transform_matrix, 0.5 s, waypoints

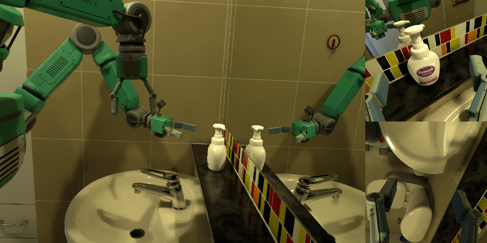R 448 -4 247, 5 0 -100, 100 2 5, 80. L 615 295 121, 88 -46 -13, -46 -89 0, 109. Base. Camera 513 -740 384, 7 97 -21, 100 -7 5
right matrix: -0.022 0.999 0.048 0.448 1.000 0.022 0.002 -0.004 0.001 0.048 -0.999 0.247; gripper: 0.080
left matrix: 0.116 -0.460 0.880 0.615 -0.063 -0.888 -0.455 0.295 0.991 -0.002 -0.132 0.121; gripper: 0.109
base: 0.000 0.000 0.000

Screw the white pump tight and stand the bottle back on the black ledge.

left matrix: 0.116 -0.460 0.880 0.615 -0.063 -0.888 -0.456 0.294 0.991 -0.002 -0.132 0.121
